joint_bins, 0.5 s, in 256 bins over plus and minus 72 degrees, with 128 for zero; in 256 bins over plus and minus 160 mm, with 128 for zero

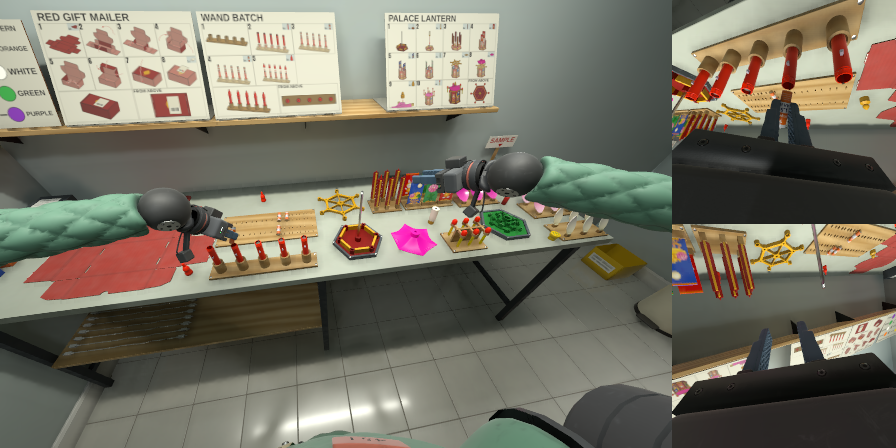R joints 121 87 -122 137 52 -29 42, 650 -330 302, 78 46 -42, -51 86 0, 36. L joints 93 66 -101 134 61 -58 46, 648 221 159, 47 -27 -84, 50 87 0, 12. Torso joints 630. Base. Camera 142 -13 616, 74 -11 -67, -15 -99 0

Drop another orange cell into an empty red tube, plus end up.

128 128 128 128 128 128 128 84 127 128 128 128 126 129 130 1 128 128 128 128
